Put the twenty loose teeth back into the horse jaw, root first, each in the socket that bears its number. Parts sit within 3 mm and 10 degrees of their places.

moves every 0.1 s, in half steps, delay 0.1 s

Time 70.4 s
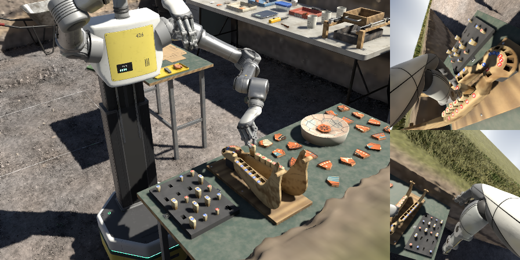C531 R484610588500600500548500412104t509490633i525612635m507613635r489613631e395578573 L546726601526591466576502565002t516462634i517437635m507452568r489453560e552684719

L500512500501502506500t501485495
L500518500499502504500t501484495
L498520500t501484494i502515494
L497522503t501484494
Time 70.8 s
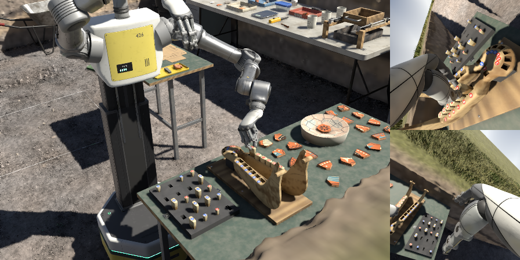C531 R484610588500600500548500412104t509490633i525612635m507613635r489613631e395578573 L546730601523591466577505564002t516463634i518437635m507452568r489453560e552684719

L497520503t501484495
L496516501t501484495
L498510500t501484495
Lt501484495
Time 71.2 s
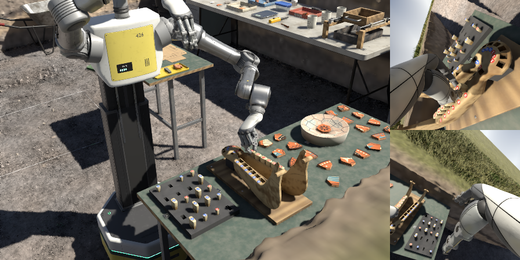C531 R484610588500600500548500412104t509490633i525612635m507613635r489613631e395578573 L546734601523591466577505564002t516462634i518437635m507452568r489453560e551686719

Lt501484495
Lt501484495
Lt501484495
Lt501488496i502512496
Lt500496499i500504499
Lt500501500i500499500
hold
Lt500501500
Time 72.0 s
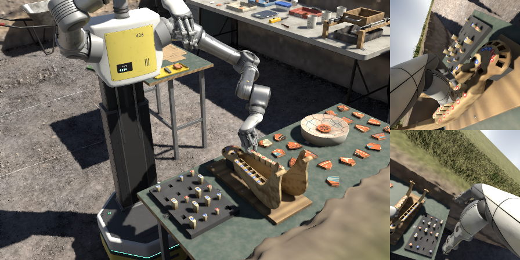C531 R484610588500600500548500412104t509490633i525612635m507613635r489613631e395578573 L546734601523591466577505564004t516464634i517435635m507452568r489453560e551686719

Li500499500
Lt500503500i500497500
Lt499506500i499494500m500501503r500501503
Lm500501505r500501505
Lm500501506r500501506
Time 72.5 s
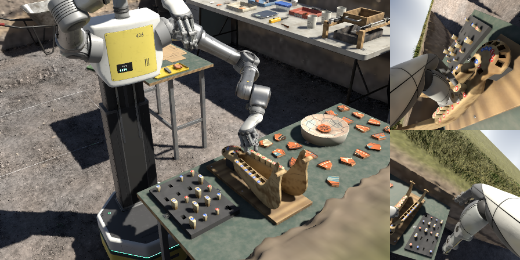C531 R484610588500600500548500412104t509490633i525612635m507613635r489613631e395578573 L546734601523591466577504564011t515469634i517430635m507452569r489454562e551686719

L496494501r500501506
L496478501m500502505r500502505
L495460497r500502504
L479450482m499501503
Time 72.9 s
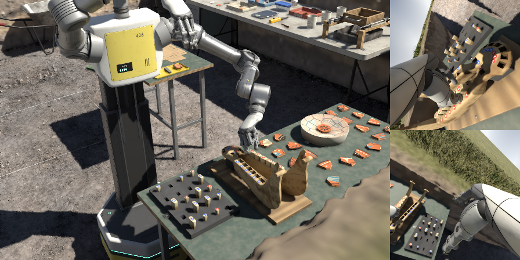C531 R484610588500600500548500412104t509490633i525612635m507613635r489613631e395578573 L546732601523591466577504564013t515470634i517428635m507454576r489456570e551686720

L459450464502502500500m499499502
L440470446
L429492432500504498500m500499502
L424504427500504498500
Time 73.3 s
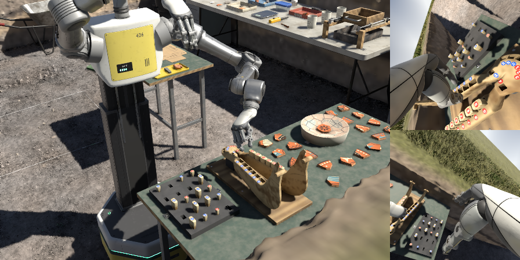C531 R484610588500600500548500412104t509490633i525612635m507613635r489613631e395578573 L537724592523591466577504563013t515470634i517428635m507454578r489457571e552685711

L424506429500504498500m500499502
L425510431
L424512429500502498500
L424514429500504498500e454530416
